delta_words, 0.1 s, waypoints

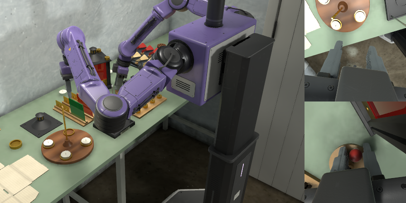R -157 954 1583, -25 97 -4, -16 0 99, 29. L -262 715 1135, 0 100 0, 93 0 38, 46. Base. Camera 986, 1 55 83, 100 -2 0

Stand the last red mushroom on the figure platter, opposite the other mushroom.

R right 3 up 33 away 3 cw 1 L right 0 ccw 1 B500500500
